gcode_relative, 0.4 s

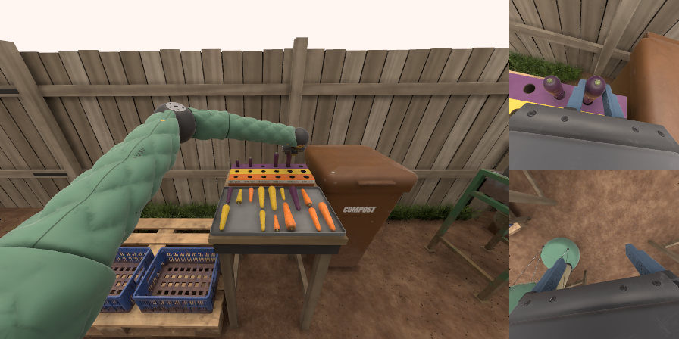R 426 -606 294, 0 0 -100, 0 -100 0, 110. L 1065 11 143, 76 16 -63, 21 -98 0, 31. Base. Head 12 27. Camera 150 15 499, 87 19 -46, 21 -98 -1

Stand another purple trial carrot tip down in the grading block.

T2 G91 G1 X-0.1 Y-0.7 Z-12.5 A0.0 B0.0 C0.0 S46.2
